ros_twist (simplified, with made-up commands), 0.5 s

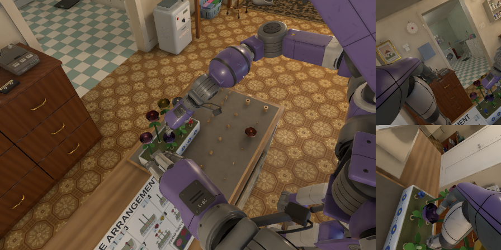R 569 49 179, 32 -18 -93, 45 89 -2, 31, tips 15 15 125, 17 77 126, 6 43 74, -10 40 66. L 343 350 502, 40 -27 -88, -83 29 -47, 96, tips 15 12 123, 21 -106 124, 4 -106 125, -13 -107 122. Base. Camera 223 503 909, 33 -52 -78, -88 -46 -7

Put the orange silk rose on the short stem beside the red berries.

right_twist: {linear: {x: 0.000, y: 0.000, z: 0.007}, angular: {x: 0.00, y: 0.00, z: 0.00}}
right_gripper: {position: 0.031}
right_thumb: {thumb_x: 0.000, thumb_y: 0.000, thumb_z: 0.000}
right_index: {index_x: 0.000, index_y: 0.000, index_z: 0.000}
right_middle: {middle_x: 0.000, middle_y: 0.000, middle_z: 0.000}
right_ring: {ring_x: 0.000, ring_y: 0.000, ring_z: 0.000}
left_twist: {linear: {x: 0.000, y: 0.000, z: 0.000}, angular: {x: 0.00, y: 0.00, z: 0.00}}
left_gripper: {position: 0.096}
left_thumb: {thumb_x: 0.000, thumb_y: 0.000, thumb_z: 0.000}
left_index: {index_x: 0.000, index_y: 0.000, index_z: 0.000}
left_middle: {middle_x: 0.000, middle_y: 0.000, middle_z: 0.000}
left_ring: {ring_x: 0.000, ring_y: 0.000, ring_z: 0.000}
cmd_vel: {linear: {x: 0.000, y: 0.000}, angular: {z: 0.000}}
